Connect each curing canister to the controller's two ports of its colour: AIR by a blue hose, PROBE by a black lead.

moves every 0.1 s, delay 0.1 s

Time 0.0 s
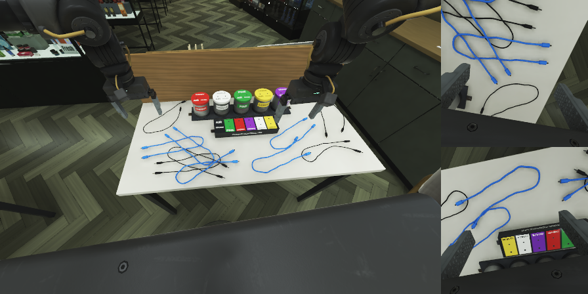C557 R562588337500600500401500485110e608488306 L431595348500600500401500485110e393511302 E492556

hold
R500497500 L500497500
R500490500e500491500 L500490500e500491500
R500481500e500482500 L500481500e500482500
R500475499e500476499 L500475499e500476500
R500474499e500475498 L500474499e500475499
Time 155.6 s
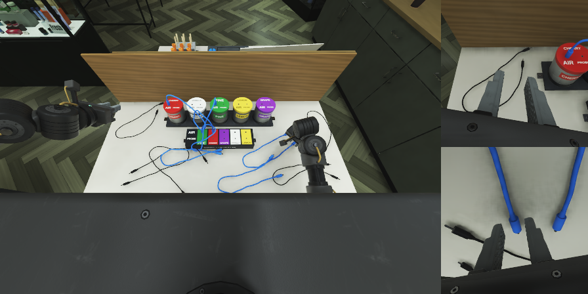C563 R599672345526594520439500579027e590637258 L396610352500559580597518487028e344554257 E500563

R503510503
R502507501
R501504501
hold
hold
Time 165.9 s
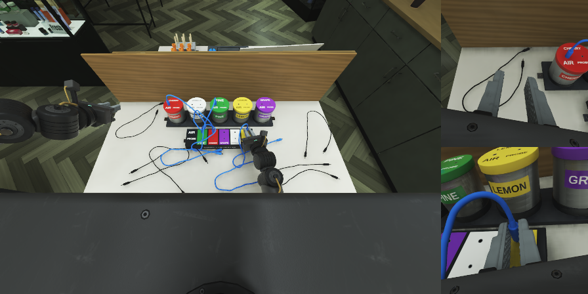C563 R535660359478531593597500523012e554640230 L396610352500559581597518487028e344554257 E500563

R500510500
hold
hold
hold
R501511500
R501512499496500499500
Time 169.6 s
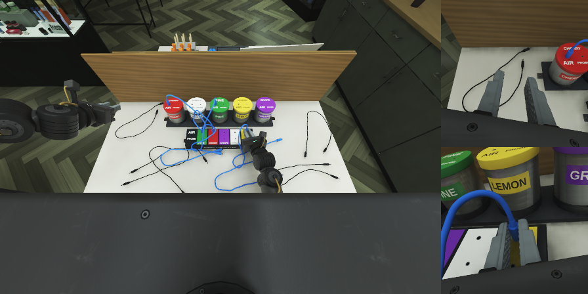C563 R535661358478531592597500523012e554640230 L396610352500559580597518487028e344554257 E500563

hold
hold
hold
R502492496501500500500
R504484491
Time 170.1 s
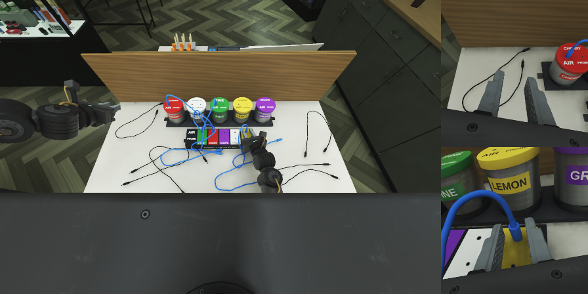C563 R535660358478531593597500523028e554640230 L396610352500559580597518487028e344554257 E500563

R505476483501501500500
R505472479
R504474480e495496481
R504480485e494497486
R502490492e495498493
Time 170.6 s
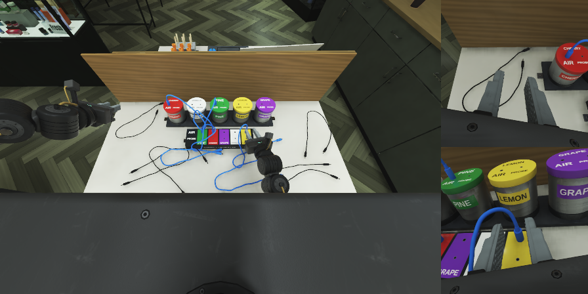C563 R538648349479530593597500523028e552639221 L396610352500559581597518487028e344554257 E500563

Re497499497
hold
hold
hold
R505499502501499497500
R512499504502497493500
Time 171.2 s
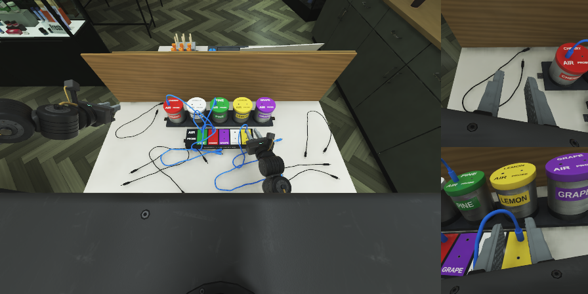C563 R538647349479530593597499523028e552639220 L396610352500559580597518487028e344554257 E500563

R520499507503495485500
R525500510504492477500
R527501512505490471500
R528503511504489468500
R526504510501489468500
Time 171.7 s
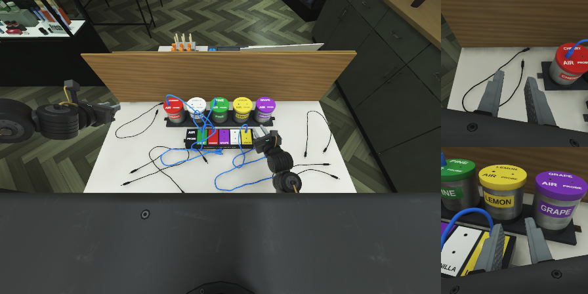C563 R548647353478531592587464533028e568641227 L396610352500559580597518487028e344554257 E500563

R524505509499488467500
R522506508496488466500
R521507506494488466500
R519506504492489467500
R516507502489489468500
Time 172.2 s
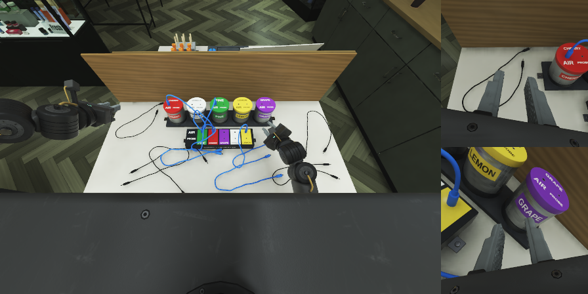C563 R560650357482548586544426550028e585640237 L396610352500559580597518487028e344554257 E500563

R515507500486489469500
R514507499484490470500
R513508497482491470500
R512509495480491471500
R511509493478492473500
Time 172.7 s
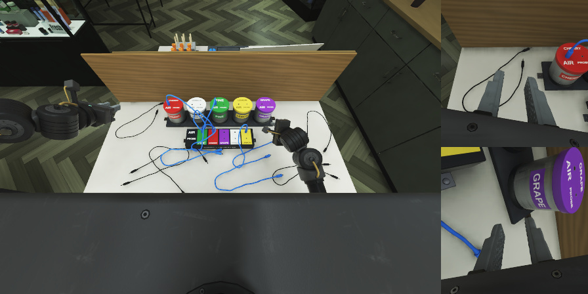C563 R567654357501573568492432573028e595636253 L396610352500559580597518487028e344554257 E500563

R510509492475494475500
R509511490473497477500
R510514489472499478500
R511517488474502482500
R511519489478505487500
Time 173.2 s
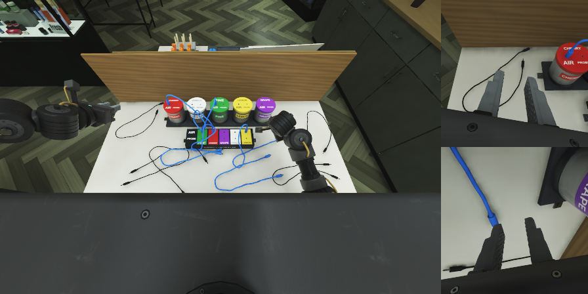C563 R573660352532589533466479592028e588634271 L396610352500559580597518487028e345554257 E500563

R510519492486505492500
R508515497493504496500
R505508499
hold
hold
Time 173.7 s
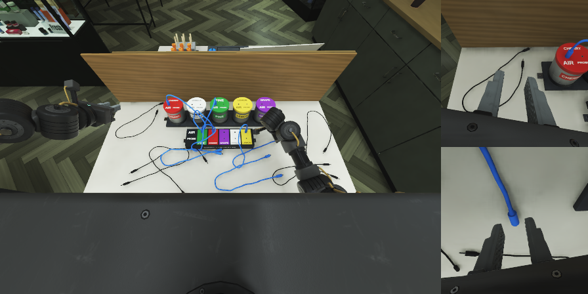C563 R577667350543589514471499596028e587633275 L396610352500559580597518487028e344554257 E500563

hold
R502505500
R504510500499500500500
R506514501
R507515502
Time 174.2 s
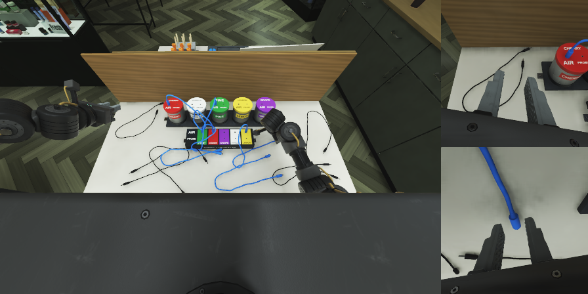C563 R578670350543589513471500596028e588632274 L396610352500559580597518487028e344554257 E500563

R506513502
R505510501
R503506500
R502503500
hold
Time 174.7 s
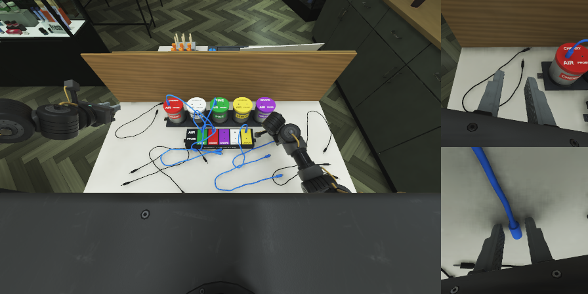C563 R581675351543589513471500596028e590632274 L396610352500559580597518487028e344554257 E500563

hold
R500500500500500500472
hold
hold
hold
hold
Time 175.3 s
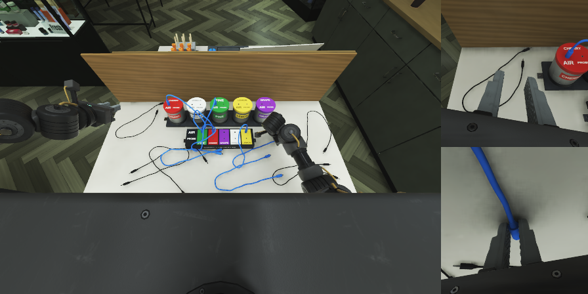C563 R581675351543589513471500596011e590632274 L396610352500559580597518487028e344554257 E500563

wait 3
R498493503
R496485506501502501500
R490478513506506506500
R485476517513512511500
R480477517519516517500
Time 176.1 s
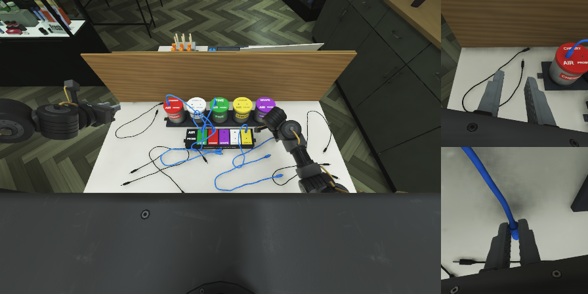C563 R577667355537591518479490597011e586632276 L396610352500559580597518487028e344554257 E500563

R478479515522518521500
R477481512523519523500
R478482510522520524500
R477482508522520524500
R476482507521520524500
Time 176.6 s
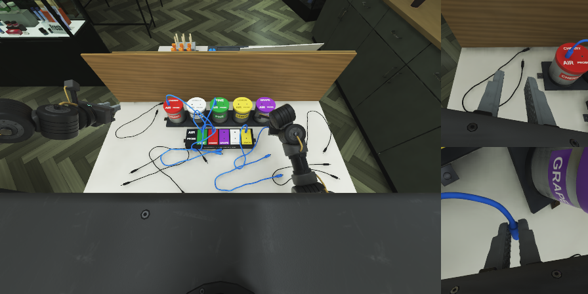C563 R565657361511589545523454586011e580637267 L396610352500559580597518487028e344554257 E500563

R475482506520520525500
R474481506520520526500
R473479505519519526500e509503482
R471477504519518526500e509502485
R470476504518517527500e481505483
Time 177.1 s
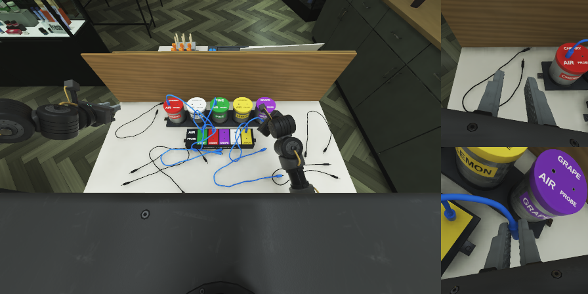C563 R552647364494569572570452552011e580639257 L396610352500559580597518487028e344554257 E500563

R466475504517517527500e460506482
R463471508515514527500e458503489
R461469513512511526500
R463474525507506524500e451496510
R466482537503503521500e457491524
